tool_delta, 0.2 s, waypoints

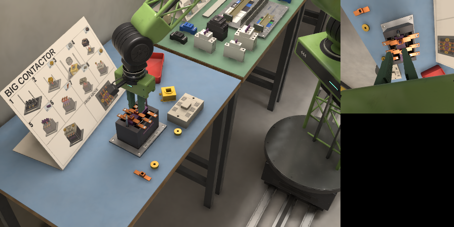R -96 887 890, 0 100 0, -85 0 53, 24. Base. Camera 1024, 1 71 70, 100 -1 0

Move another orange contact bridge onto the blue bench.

R486512524500500500500 B500500500
